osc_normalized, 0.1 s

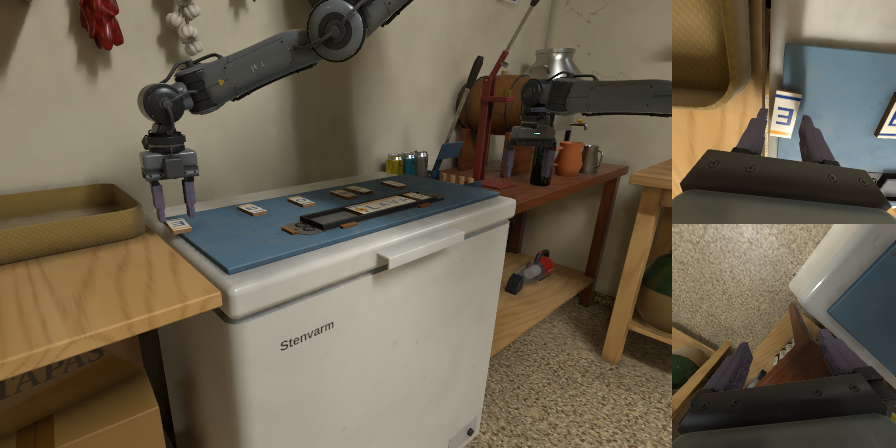R 463 -15 64, 0 0 -100, 0 100 0, 94. L 119 824 44, 0 0 -100, 56 -83 1, 45. Base. Camera -629 492 271, 95 2 -31, 2 -100 0

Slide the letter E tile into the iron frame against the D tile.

[0.000, 0.000, 0.000, 0.000, 0.000, 0.000, -1.00, 0.000, 0.003, -0.001, -0.003, -0.002, 0.004, 0.04, 0.000, 0.000, 0.000]
